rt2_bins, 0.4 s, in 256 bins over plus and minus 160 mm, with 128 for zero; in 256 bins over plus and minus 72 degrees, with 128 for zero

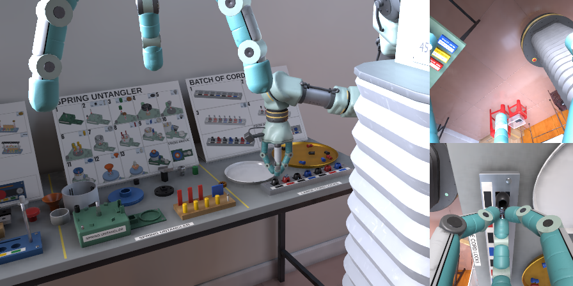R 223 -480 61, 0 1 -100, -24 -97 -1, 4, tips 0 -11 147, 10 7 148, -6 4 147. L 538 260 497, 0 0 -100, 0 -100 0, 142, tips 0 82 147, 71 -41 147, -71 -41 147. Base. Camera 536 581 553, -12 -93 -34, -99 15 -5

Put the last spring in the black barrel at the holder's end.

0 128 128 119 127 128 128 255 128 128 128 128 128 128 128 128 128 128 128 128 128 128 128 0 128 128 128 128 128 128 128 128 128 128 128 128
